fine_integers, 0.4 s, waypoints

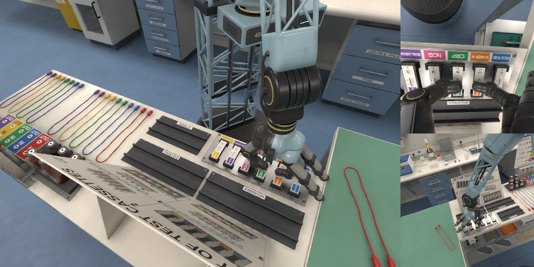R 584 -256 23, 6 4 -100, 79 60 7, 19, tips 0 -22 155, 30 125 157, 0 20 159, -30 124 157. Camera 818 -537 565, -62 22 -75, 40 92 -5
58352,-25592,2253,13786,27786,913,1872,0,-2205,15455,3034,12483,15676,0,1997,15921,-3034,12442,15701

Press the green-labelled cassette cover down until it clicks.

58501,-25408,1684,13756,27774,1093,3729,0,-3384,16305,3034,12458,15699,0,3016,16151,-3034,12407,15723
